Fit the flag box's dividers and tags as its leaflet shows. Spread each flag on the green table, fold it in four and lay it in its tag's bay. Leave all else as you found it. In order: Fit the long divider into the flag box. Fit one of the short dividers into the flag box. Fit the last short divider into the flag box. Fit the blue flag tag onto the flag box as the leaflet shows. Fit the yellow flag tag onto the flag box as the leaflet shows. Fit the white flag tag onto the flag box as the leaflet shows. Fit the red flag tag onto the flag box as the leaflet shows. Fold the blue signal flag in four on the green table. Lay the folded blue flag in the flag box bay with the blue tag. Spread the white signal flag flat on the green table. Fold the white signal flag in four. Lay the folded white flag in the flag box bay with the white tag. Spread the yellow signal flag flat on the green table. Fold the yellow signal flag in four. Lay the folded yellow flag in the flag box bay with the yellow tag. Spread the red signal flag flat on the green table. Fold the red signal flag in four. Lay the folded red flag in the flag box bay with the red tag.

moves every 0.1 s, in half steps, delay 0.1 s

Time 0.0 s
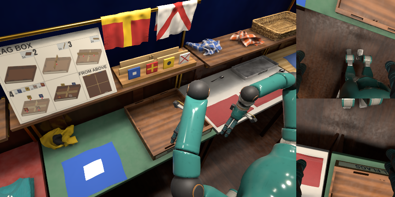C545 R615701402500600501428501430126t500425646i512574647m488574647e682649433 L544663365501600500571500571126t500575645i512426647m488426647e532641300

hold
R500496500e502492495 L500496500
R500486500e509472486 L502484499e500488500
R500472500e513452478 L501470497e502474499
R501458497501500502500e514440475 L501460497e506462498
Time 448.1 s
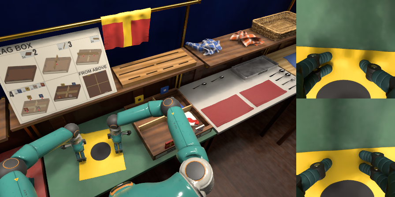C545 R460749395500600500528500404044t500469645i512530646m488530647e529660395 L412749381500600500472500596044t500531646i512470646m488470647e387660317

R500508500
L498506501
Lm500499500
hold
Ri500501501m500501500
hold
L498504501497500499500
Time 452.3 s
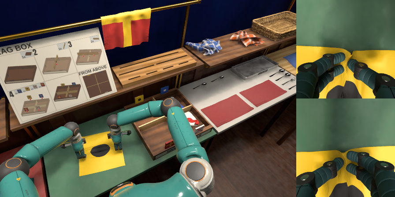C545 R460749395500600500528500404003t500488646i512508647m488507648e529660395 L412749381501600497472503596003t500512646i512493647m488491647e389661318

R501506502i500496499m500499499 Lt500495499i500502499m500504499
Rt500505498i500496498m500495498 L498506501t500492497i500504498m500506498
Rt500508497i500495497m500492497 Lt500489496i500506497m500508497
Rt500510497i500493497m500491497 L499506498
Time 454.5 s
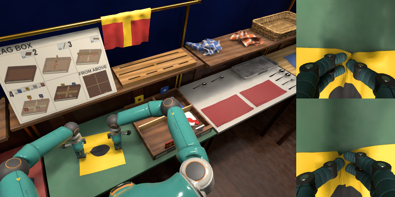C545 R460749396500600500528500404000t500489645i512505646m488505647e529660395 L412749381501600497472503596000t500510646i512494647m488493646e388661318

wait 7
R502496495504500500500 L500496496503500501500
R502482489507502502500 L503482490508502503500
R504466481510502503500 L502464489512502504500
R505458479511504502500 L504454483514502503500
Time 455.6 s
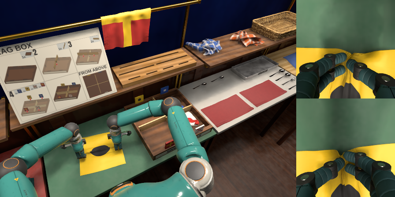C545 R460746394499600504528504404000t500490645i512505646m488505647e531657396 L412746380499600501473499596000t500510646i512494647m488493646e385657315

R506456472509504501500 L505456479511504502500
R507458467504506500500 L506458476507506502500
R507458463503506501500 L506460476503506501500e484464476
R506460461500506500500 L505460474502506499500e487464477
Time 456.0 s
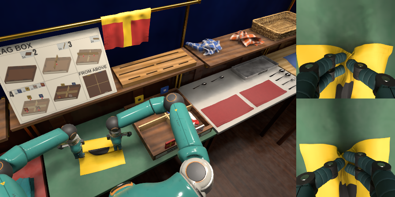C545 R462736388498599510524510403000t500490645i512505646m488505647e532651395 L413737376498600508476491597000t500510646i512494647m488493646e380649310

R506460461499508498500 L504460473502508499500
R506462461499508498500 L504460473500508500500
R506462461499506498500 L504460473500506500500
R506460461500506500500e496472495 L505460474500506500500
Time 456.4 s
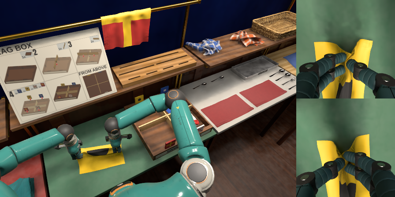C545 R463726379499599510519510402000t500490645i512505646m488505647e532645395 L414726369498599510481490598000t500510646i512494647m488493646e377643304

R506460461500508500500e498468494 L505460474500508500500
R508462460497508499500e495470493 L503460475498508501500
R506466459497508499500e493476494 L503464475497508499500
R504472455496510500500 L503472473496510500500
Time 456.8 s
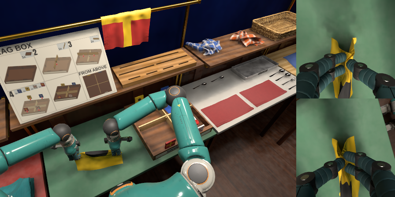C545 R465719371499599510514510401000t500490645i512505646m488505647e531639393 L415719365498600510486490599000t500510646i512494647m488493646e375638299

R505476451496512500500 L503476473496512500500
R503480447495514498500 L503480473496514500500
R502482445493514498500 L502484471494514500500
R501482448493514498500 L502484471493514498500
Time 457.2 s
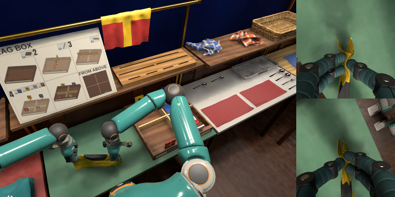C545 R465714361500600507504507400000t500490645i512505646m488505647e528636392 L415714359499600507496493600000t500510646i512494647m488493646e374635295

R503482447494514500500 L503482473493516498500
R501482448494514500500 L503482473494514500500
R503484452494514500500 L503484475494514500500i500507497
R500486457494512500500 L502486478494512500500
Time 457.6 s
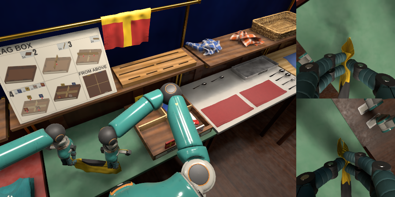C545 R466710349501600503494503400000t500491645i512505646m488505647e524634391 L416710353500600502506498600000t500510646i512494647m488493646e373633292

R500490466496510500500 L502490482496510500500
R501492474497508499500 L501492487496506501500
R501496485 L502496493498504501500
R500498496498500501500m500492497e499492496
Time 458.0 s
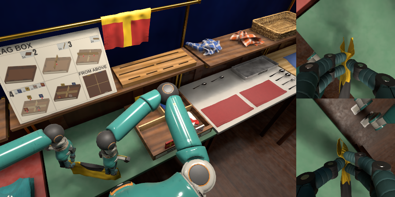C545 R466708342501600500487500401000t500491645i512505646m488505647e522633390 L416707349500600499513501599000t500510646i512494647m488493646e373632291

Le502494499
hold
hold
hold
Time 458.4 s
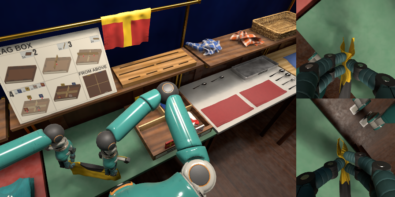C545 R466707342500600500487500401000t500491645i512505646m488504647e522632389 L416707349500600499513501599000t500510646i512494647m488493646e373632291

hold
hold
hold
hold
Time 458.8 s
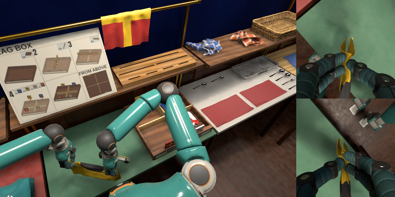C545 R466708342500600500487500401000t500491645i512505646m488504647e522632389 L416708349500600499513501599000t500510646i512494647m488493646e373632291

hold
hold
hold
hold
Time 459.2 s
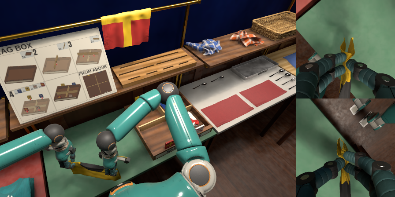C545 R466708342500600500487500401000t500491645i512505646m488504647e522632389 L416708349500600499513501599000t500510646i512494647m488493646e373632291

hold
hold
hold
R500512500 L500512500
R501524502 L501524502
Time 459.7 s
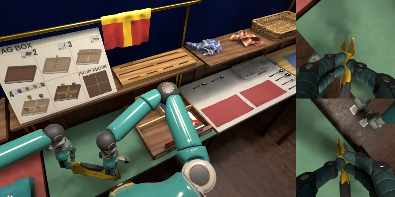C545 R466708342500600500487500401000t500491645i512505646m488504647e522632389 L416708349500600499513501599000t500510646i512494647m488493646e373632291

R500534504 L500534504
R501538508 L499538509
R503538518502500499500 L502538516502500499500
R505534528504500500500 L504532526504500500500
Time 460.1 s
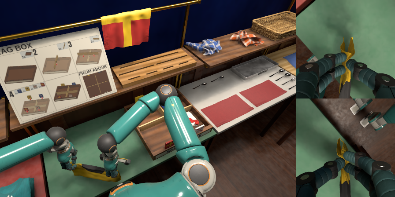C545 R466715344501600500487500401000t500491645i512505646m488504647e521637391 L416715350500600499513501599000t500510646i512494647m488493646e373636294

R506528536504500500500 L505528535504500500500
R507526540504500500500 L505526541504500500500
R505524541504500500500 L505526541504500499500e514514531
R505524541504500499500 L505524541506500498500
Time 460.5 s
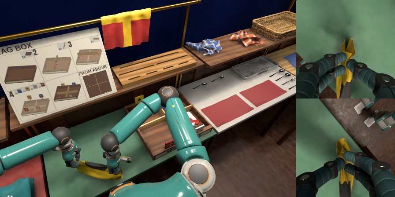C545 R467721351501600503487503401000t500490645i512505646m488504647e525641393 L418721358500600502513498599000t500510646i512494647m488493646e375640300

R505528541504502499500 L505526541
R505528541 L505528541
R506530538 L506532538
R506532536 L506532536
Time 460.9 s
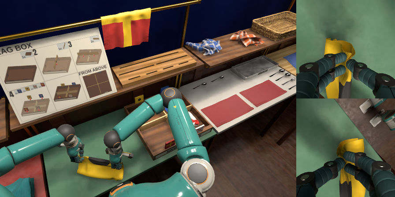C545 R469727360501600505486505401000t500490645i512504646m488504647e529645394 L419727367501600504513496599000t500510646i512494647m488493646e379645307

R506532536e514512503 L503532535
R506532536 L503532535
R504532537 L506532536
R506534536 L506534536
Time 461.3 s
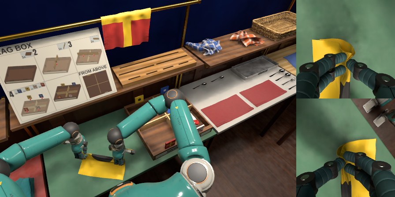C545 R470735369501600505487505401000t500490645i512504646m488504647e532648395 L420735376501600504513496599000t500510646i512494647m488493646e384651313

R506532538 L506532536
R506532538 L504532537
R506532536 L504532537
R506530536 L504530537
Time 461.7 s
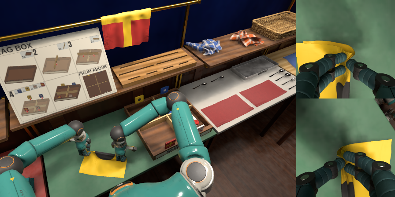C545 R471741376501600504487505401000t500490645i512504646m488504647e535652396 L421741383501600504513496599000t500510646i512494647m488493646e389657319

R506526536496500501500 L505526535496500501500
R505522535494500502500 L504524533494500502500
R505518528494500502500 L505518528494500502500
R502512521496500501500 L502512521
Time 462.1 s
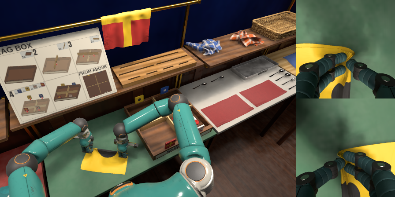C545 R472747384501600501487502401000t500490645i512505646m488504647e538656396 L422747390501600501514499599000t500510646i512494647m488493646e397663325

R500506511 L500506511498500501500
hold
hold
hold
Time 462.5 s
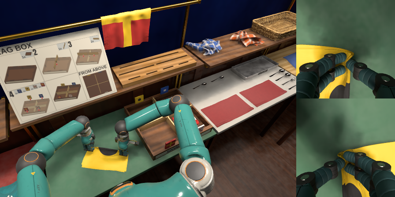C545 R472748386500600500487500401000t500490645i512504646m488504647e538656396 L422748392500600499514501599000t500510646i512494647m488493646e399664326

hold
R500498500 L500496500
R500494500t500502498i500500499m500499498 L500494500t500497498i500501498m500501499
Rt500493500i500511500m500510499 L500494500t500507499i500491499m500491500
Rt500486500i500517500m500517499 Lt500514500i500485500m500485500
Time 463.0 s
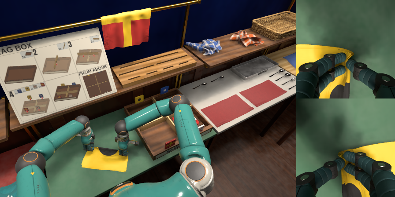C545 R472747386500600500487500401000t500489644i512507646m488506646e539656396 L422747392500600499514501599001t500510645i512492646m488492646e399663326

Rt500486501i500516501m500517500 Lt500514501i500485501m500485501
hold
Rt500497500 Lm500496500
hold
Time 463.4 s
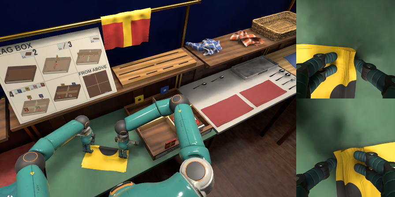C545 R472747386500600500487500401030t500476645i512522647m488523646e539656396 L422747392500600499514501599029t500524646i512477647m488477647e399663326

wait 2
R502496512504500499500t500494500i500507500m500506500 L501496514504500499500t500506500i500494500m500494500
R503490525508500499500 L503490525508498499500e507490506
R504476526510498498500e502476499 L502476523513498499500m500495500
R505466518512496498500e502468499 L502464512513496499500
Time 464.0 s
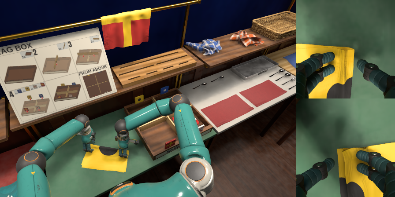C545 R472746389501600504487504401040t500471645i512528647m488528646e539654396 L423746395501600503513497599039t500529646i512472647m488473647e399661326

R500462506509488501500e504470499 L499462487510488498500
R501470497504480500500 L498470462504480499500
R502472495500474500500 L498472449500474500500
R502476493497472499500 L500476444498472501500
